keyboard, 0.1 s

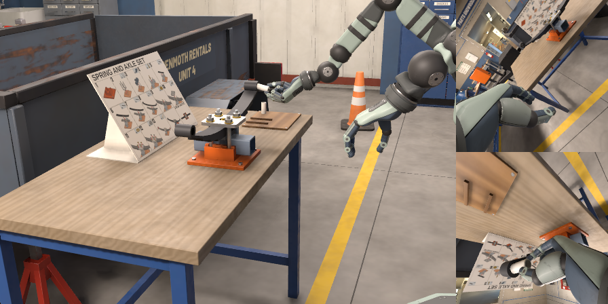R 122 426 1788, -88 -14 46, -37 81 -46, 6, tips 13 26 104, 13 52 105, 6 38 53, -8 36 47. L 278 390 1064, 0 100 0, 94 0 -34, 40, tips 37 -22 103, 17 -75 105, 6 -75 107, -11 -74 102. Base. Camera 1388, -1 34 94, 100 3 0

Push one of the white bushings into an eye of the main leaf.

R> r1 w1 k1 q1 l1 x6 L> x1
